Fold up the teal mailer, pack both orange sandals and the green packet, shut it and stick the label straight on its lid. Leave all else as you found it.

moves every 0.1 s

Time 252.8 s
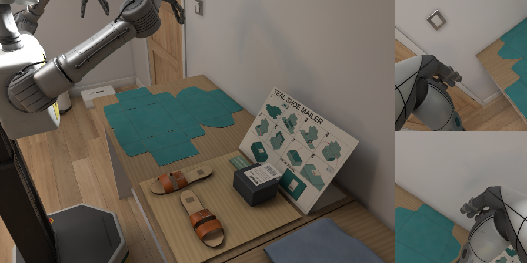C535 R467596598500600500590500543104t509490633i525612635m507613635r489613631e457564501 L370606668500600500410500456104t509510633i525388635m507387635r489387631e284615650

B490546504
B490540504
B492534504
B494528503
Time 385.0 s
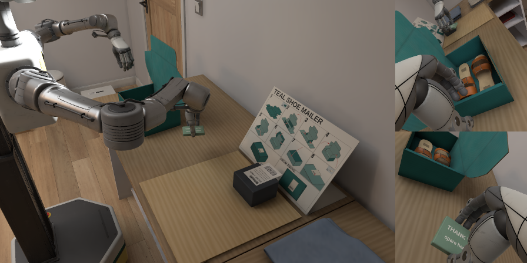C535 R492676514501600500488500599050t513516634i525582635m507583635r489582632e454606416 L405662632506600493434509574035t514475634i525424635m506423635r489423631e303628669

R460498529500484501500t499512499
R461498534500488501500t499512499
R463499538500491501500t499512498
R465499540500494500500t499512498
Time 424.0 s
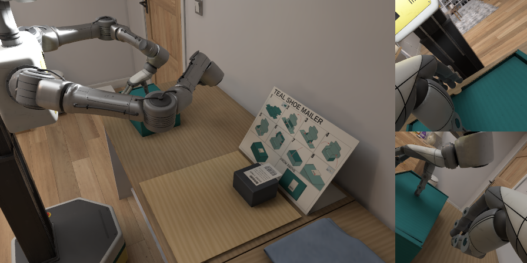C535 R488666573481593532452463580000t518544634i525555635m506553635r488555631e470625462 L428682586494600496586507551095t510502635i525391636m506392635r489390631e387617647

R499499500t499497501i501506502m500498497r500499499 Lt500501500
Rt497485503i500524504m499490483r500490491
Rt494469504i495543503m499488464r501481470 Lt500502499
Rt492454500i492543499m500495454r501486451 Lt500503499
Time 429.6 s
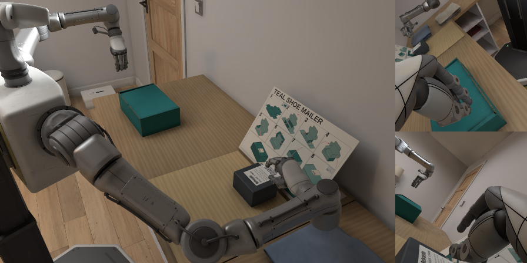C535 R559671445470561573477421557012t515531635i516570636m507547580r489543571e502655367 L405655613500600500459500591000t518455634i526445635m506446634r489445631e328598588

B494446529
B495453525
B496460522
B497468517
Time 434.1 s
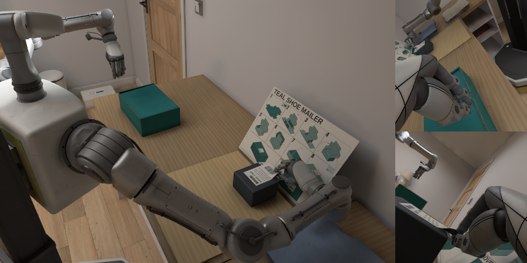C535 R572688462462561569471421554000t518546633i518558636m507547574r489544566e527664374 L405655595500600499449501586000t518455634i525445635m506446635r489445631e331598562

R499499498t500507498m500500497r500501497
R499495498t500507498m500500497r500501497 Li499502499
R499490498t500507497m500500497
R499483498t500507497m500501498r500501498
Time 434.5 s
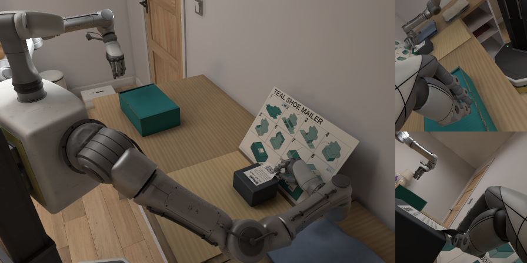C535 R572687462462562569471421554000t518545633i518558636m507547570r489545562e527664373 L405655595500600499449501586000t518455634i525444635m506446635r489445631e331598562

R500478498t500507497m500501498
R500477499t500507498m500501499r500502499
R499478500t500508498
R499477500t500508498
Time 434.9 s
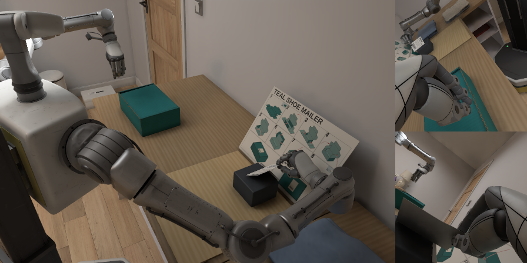C535 R572678462462562569471421554000t518545633i518557635m507548568r489547560e528661370 L405655595500600499449500586000t518455634i525444635m506446635r489445631e331598562

R499477499t500508497
R498478499t500508497e505491497
R499478499t500508497e505490497
R499479500t500508497e504491499
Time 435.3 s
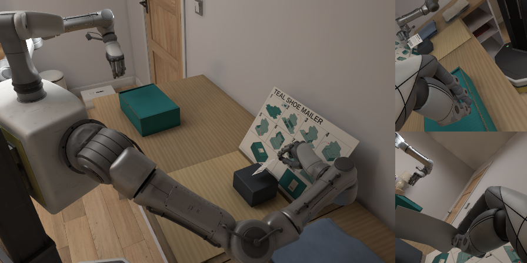C535 R572669462462562569471421554000t518545633i518557635m507548568r489547560e529657368 L405655595500600499449501586000t518455634i525444635m506446635r489445631e331598562

R499481499t500508497
R499488499t500508497
Rt500508497
R499499500t500508497
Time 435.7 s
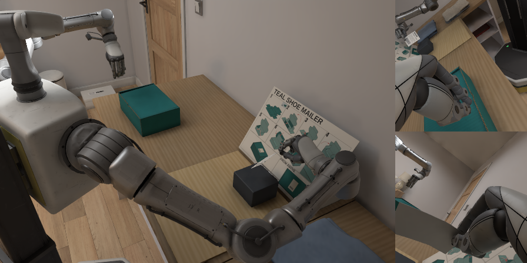C535 R572664462462562569471421554000t518545633i518557635m507548568r489547560e530655367 L405655595500600499449501586000t518455634i525444635m506446635r489445631e331598562

Rt500508498
Rt500508498
Rt500508497
hold
R498499500
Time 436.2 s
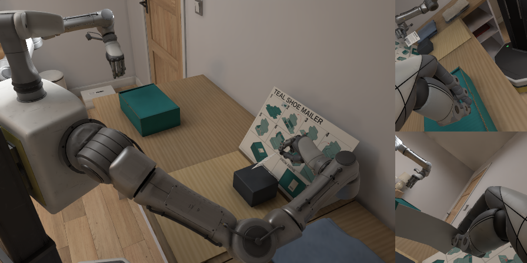C535 R572664462462562569471421554000t518545634i518557635m507548568r489547560e530655367 L405655595500600499449500586000t518455634i525444635m506446635r489445631e331598562

hold
hold
hold
R487497510501500500500 L500500499
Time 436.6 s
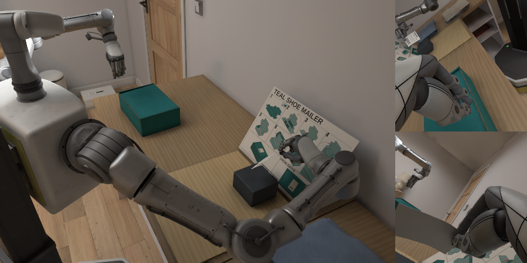C535 R572664462462562569471421554000t518545633i518557635m507548568r489547560e530655367 L405655595500600499449500586000t518455634i525444635m506446635r489445631e331598562

R473496521502500501500 L501500500
R464495528502499501500e493512499 L500501501
R460494532503499501500e494512501 L500501500
R459494534503500501500e494513505 L501501500
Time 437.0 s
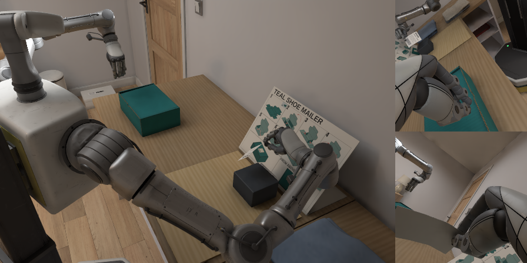C535 R558662474461559571471419552000t518545633i518557635m507548568r489547560e527660366 L405656595500600499449501586000t518455634i525444635m506446635r489445631e332598562

R458495534503500502500e494514508 L502501500
R459496535503500502500e496513511 L502501501
R460497536503500501500e497513515 L502501501
R462497537e498511519 L502501501
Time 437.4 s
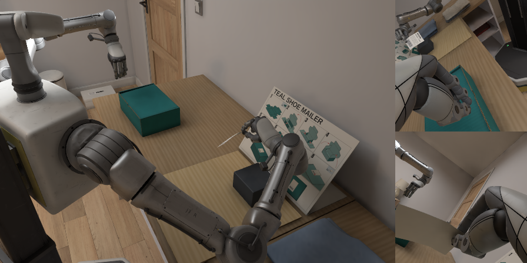C535 R541661489460556572473417549000t518545633i518557635m507548568r489547560e525665370 L407657596500600499449501586000t518455634i525444635m506446635r489445631e333599563

R462498538502500501500e499510522 L502502500
R462499539e501508524 L503502500
R462500539502500501500e501507526 L504502501
R463500539 L504502501
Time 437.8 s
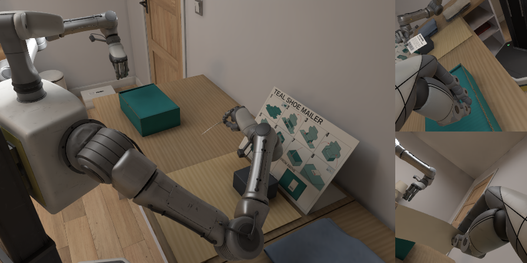C535 R527660504459554573474416547000t518545633i518557635m507548568r489547560e525668379 L408658596500600499449501586000t518455634i525444635m506446635r489445631e335599563

R463501539 L504502501
R463500539501500500500 L504502501
R463500539e501503533 L504503501
R463500539502501500500e501500534 L504503501
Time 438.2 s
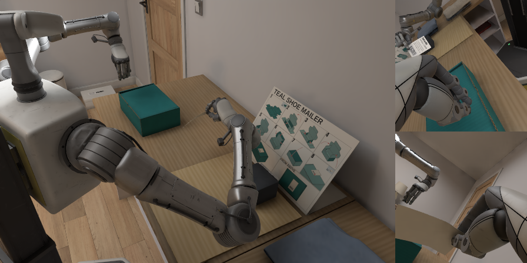C535 R509661524458553574474415546000t518545633i518557635m507548568r489547560e525670392 L410659597500600499449501586000t518455634i525444635m506446635r489445631e337601564

R464499539e500499536 L505503501
R464499539501500500500e498499538 L505503501
R463500539501500501500e498498540 L505503501
R463501539e497496540 L506503501
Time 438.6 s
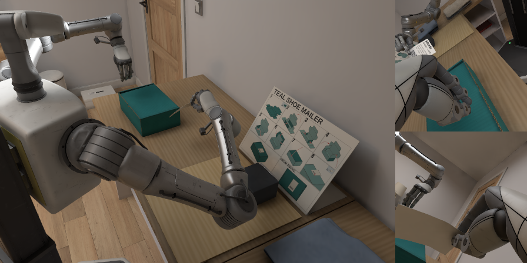C535 R496661539457551574475414545000t518545633i518557635m507548568r489547560e525670407 L412661598500600499449501586000t518455634i525444635m506446635r489445631e340602564

R464500539501501500500e495495542 L506503501
R464500538502500500500e493493543 L505502501
R463500538e491492544 L504502501
R464500539501501500500 L505502500
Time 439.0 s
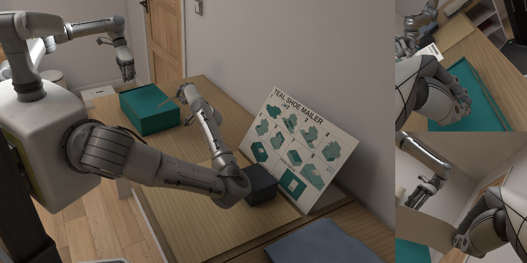C535 R478662558456549575475413543000t518545633i518557635m507548568r489547560e523667425 L415663600500600499449501586000t518455634i525444635m506446635r489445631e343603565

R464500539501501500500 L505502500
R464500539 L504502501501499500500
R464500538501500500500 L504502500
R464500537 L504502500
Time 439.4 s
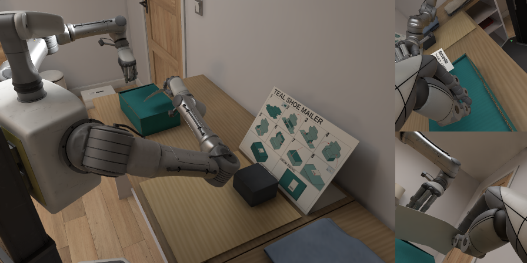C535 R462662576456548576476412542000t518545633i518557635m507548568r489547560e515664443 L417664601500600500449500586000t518455634i525444635m506446635r489445631e344604565

R467502536501501500500e463505538 L504501500
R474505530e459513530 L503501499
R481510522e457519521 L503501499
R488514516e462517515 L503500499
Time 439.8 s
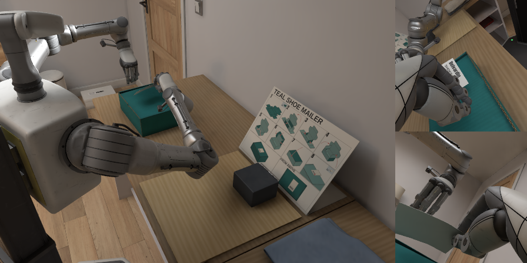C535 R451665589456548576476412541000t518545633i518557635m507548568r489547560e499669456 L418665601500600500449500586000t518455634i525444635m506446635r489445631e346605566

R493515512e467513512 L503500499
R498517505e476511506 L502500499
R503516498e483510500 L502500499
R506515495e487510498 L502500499
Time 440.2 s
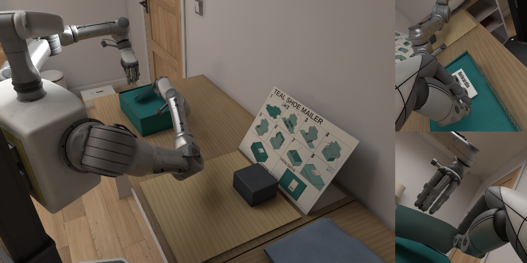C535 R450672593456548576476412541000t518545633i518557635m507548568r489547560e489674458 L419666602500600500449500586000t518455634i525444635m506446635r489445631e348605566

R505514496e488508499 L502500499
R505513497e490506500
R503511496e492504501 L501499499
R503507497e494502501 L501499499
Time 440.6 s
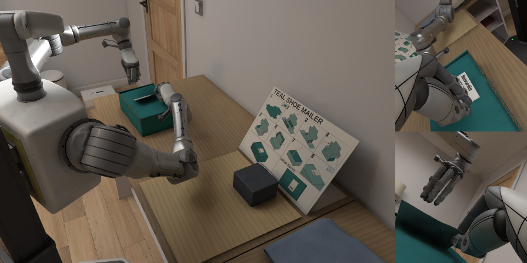C535 R451678592456548576476412541000t518545633i518557635m507548568r489547560e485677456 L420666602500600500449500586000t518455634i525444635m506446635r489445631e348605566

R502504497e495501502 L501499499
R501502498e496500502
Re498499503 L500499498
hold
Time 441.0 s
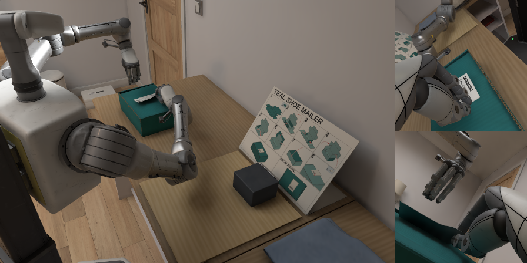C535 R452680592456548576476412541000t518545633i518557635m507548568r489547560e485678456 L420667602500600500449500586000t518455634i525444635m506446635r489445631e349605566

hold
hold
hold
R501498497 L501498498
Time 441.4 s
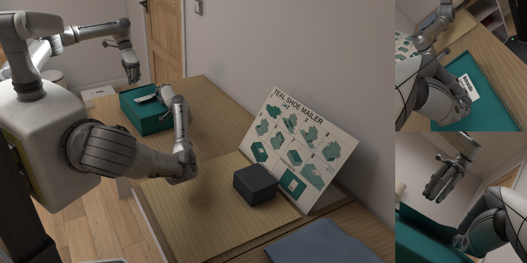C535 R452680592456548576476412541000t518545633i518557635m507548568r489547560e485678456 L420667602500600500449500586000t518455634i525444635m506446635r489445631e349606566

R502498497 L501498497
hold
hold
hold
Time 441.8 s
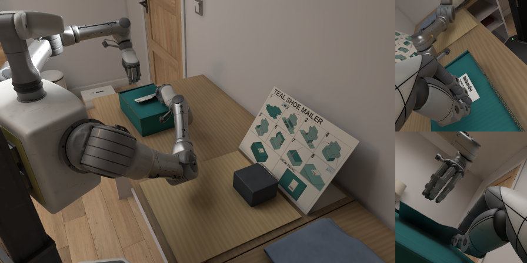C535 R453680591456548576476412541000t518545633i518557635m507548568r489547560e485678456 L420666602500600500449500586000t518455634i525444635m506446635r489445631e349605566

L506503493
R500498498 L513507486
L519511479
L523514475e509507501
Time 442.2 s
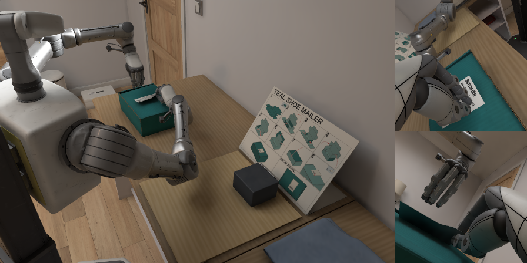C535 R453680591456548576476412541000t518545633i518557635m507548568r489547560e485678456 L426670596500600500449500586000t518455634i525444635m506446635r489445631e349607566

L522515476e510505500
L518514481
L511514488
L505515494
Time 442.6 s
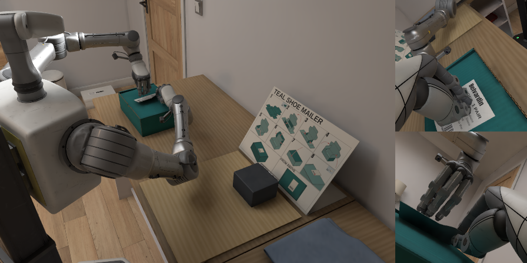C535 R453680591456548576476412541000t518545633i518557635m507548568r489547560e485678456 L433677590500600500449500586000t518455634i525444635m506446635r489445631e352609566

L501516497
L500516498
L500514498
L500512498
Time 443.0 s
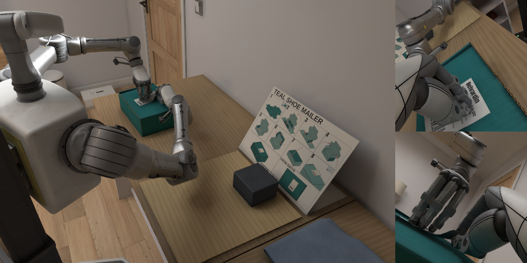C535 R452680591456548576476412541000t517544634i518556635m507548568r489547560e485678456 L433683589501600500449500586000t518456634i525445635m506448634r489446631e353613566

L499510499t502491498i499505499m500501500
Lt502478491i497512495m500504498
Lt504466483i496518491m499507496
Lt504466483i496518491
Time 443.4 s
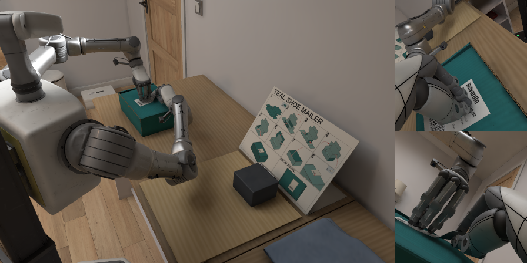C535 R452680591456548576476412541000t517544634i519556635m507548568r489547560e485678456 L433683589501600500449500586000t518453633i524446635m506449633r489446631e353614566

Rt502507498i501492497 L499510500t504468483
R501497500t500503499i500498499 Lt504469484
R500496501t500500499i500501500 Lt504469484
R500495501t500499500 Lt504470484
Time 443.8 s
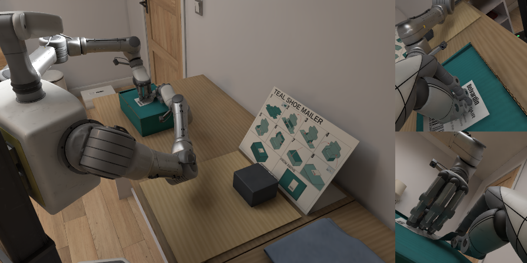C535 R452679591456548576476412541000t517542634i518556635m507548568r489547560e485678457 L433683589501600500449501586000t518452633i525446635m505451632r489446631e353614566

R500495499i500502500 Lt504470484
R502497498 Lt504470484
R503498497t500499499i500504500 Lt503470484
R504499495t499495499i499508500m500499503r500499503 Lt503470484
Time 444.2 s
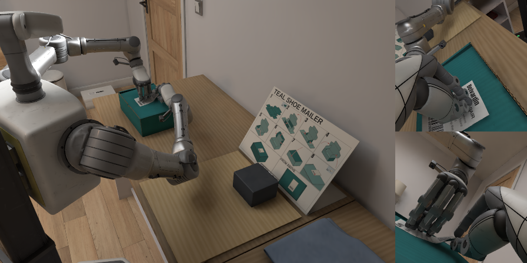C535 R452678591456548576476412541000t517538634i519559635m507548568r489547560e486677456 L433683589501600500449501586000t518452633i525446635m505451632r489446631e353614566

R504499493t498490499i498511500m500497505r500497506 Lt503470484
R506498491t498490499m500499507r500497507 Lt503470484
R507498489t499491500r500498507 Lt503470484
R509498488t499495500m500500503 Lt503470484
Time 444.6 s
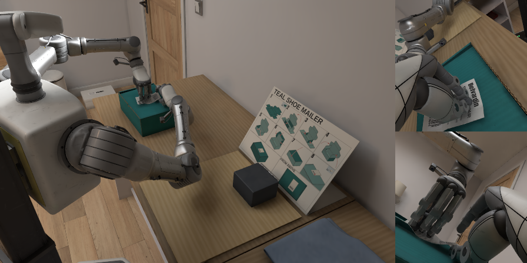C535 R454678588456547576476412541013t515528634i517569635m507547575r489543569e488679453 L434683589501600500449501586000t518451633i526445635m505451632r488444632e353614566

R511498487m500500502r500500503e511501490 Lt503473486i495518492m501503499r500504498
R513498485m500500502r500500502e513501488 Lt502478489i496515493m501501500r500505498
R514498483500500500500t500499500m500500502e514502486 Lt501483492i496514494m501500500r500505498
R513498482m500500502e514503485 Lt501486493i496513494
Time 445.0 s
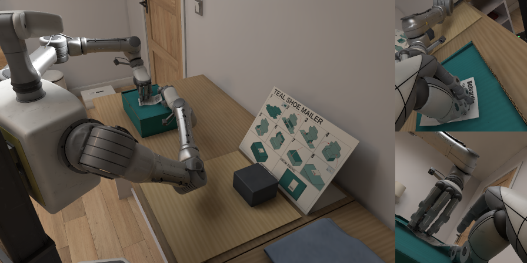C535 R457678582456547577477412541014t515527634i517569635m507546577r489543571e492680448 L434683589501600499449501586000t519450633i526443636m506450632r488447630e353614566

R513498482t500501500m500500502e514502485 Lt501484493i495514494
R510498487m500500502e510501490 Lt502480490i496517492m499502499r500501500
Rt501502499m500501502e506499496 Lt501482492i496518493m499505499
Rt501503500 Lt501488495i496515495m500503500r501500500
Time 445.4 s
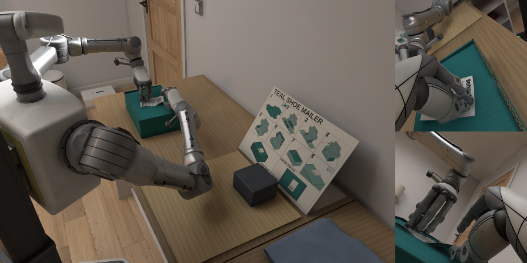C535 R461677578456547577477412541013t515528634i517569635m507546579r489543571e496681444 L434683588501600499449501586000t519449632i528445635m506451632r488448630e354614566

Rt501503500 Lt501489495i494510496m500499500r500499500
Lt499500500i496502499m501495502r500497501
Lt500499500
R500500500 Lt500492497i498507497m500497501r500499500
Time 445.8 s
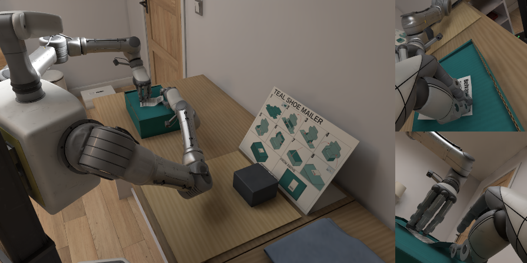C535 R460677578456547576476412541011t515531634i517569635m507547580r489543571e496680444 L433683589501600499449501586000t518452633i526445636m506450633r489445631e353614566

R499501502 Lt500492497
Lt500493497i498506497
R499501501 Lt501489496i497508496m500499501
Lt501487495i497509496
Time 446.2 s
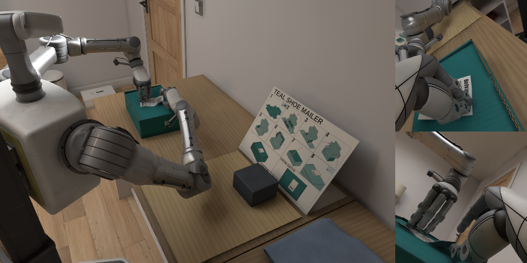C535 R459678579456547576476412541011t515531634i517569635m507547580r489543571e496681445 L433683589500600499449501586000t518452633i526445636m506451632r489446630e353614566

Lt501486494i497510495
Lt501489496i497508496
L498502501t501490496
L498494502t501489496
